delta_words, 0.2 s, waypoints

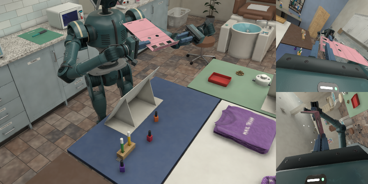R 40 512 1130, 83 0 56, -11 98 17, 2. L 211 499 1153, -83 0 -55, -52 -35 78, 22. Base. Camera 1841, -1 59 81, 100 2 0

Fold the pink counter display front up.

R up 1 tipnear 6 tipright 4 close 2 L left 2 down 1 away 16 tipaway 15 tipleft 10 B499500500
